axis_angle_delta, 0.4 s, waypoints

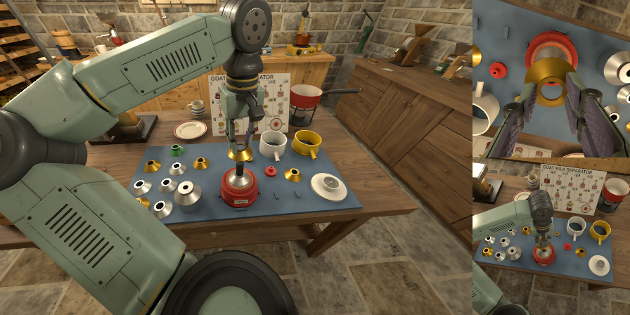R 566 -47 255, 0 0 -100, -27 96 0, 33. Base. Head -5 45. Camera 237 -7 529, 70 -6 -71, -9 -100 0

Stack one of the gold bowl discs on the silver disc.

position: 0.1 -0.2 -5.5; rotation: 1.00 -0.09 0.00 1.0; gripper: 0.1
